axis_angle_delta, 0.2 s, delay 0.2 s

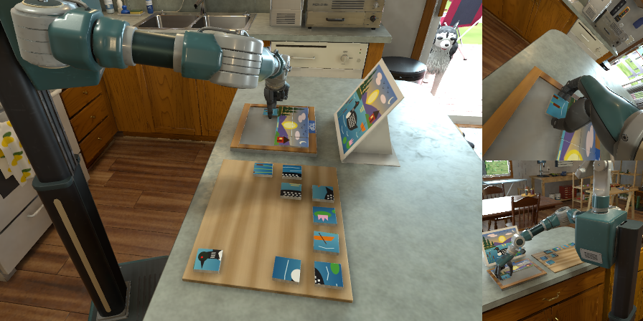R 576 136 960, 1 2 -100, 36 93 2, 47, tips 15 13 125, 24 75 127, 7 75 126, -10 42 57, -22 42 52. Base. Camera 286 -835 1472, 15 80 -58, 98 -20 -2

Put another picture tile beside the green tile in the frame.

position: -0.1 0.4 0.5; rotation: 0.94 -0.34 0.05 7.9; gripper: 5.7; thumb: 0.0 -0.5 0.0; index: 0.0 0.7 0.0; middle: 0.0 0.7 0.0; ring: 0.0 0.0 0.1; little: 0.1 -0.1 0.1
base: 0.0 0.0 0.0
